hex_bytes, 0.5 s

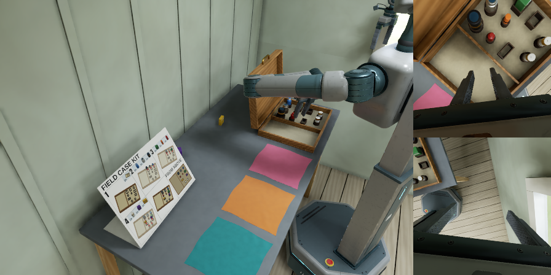R 1029 644 1761, 0 100 0, 81 0 58, 128. L 521 916 1416, -7 98 20, 93 0 36, 40. Base. Camera 1045, 0 61 80, 100 0 0

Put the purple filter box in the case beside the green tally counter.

80080080080080080000079F2907F087B8095ADA96800800800
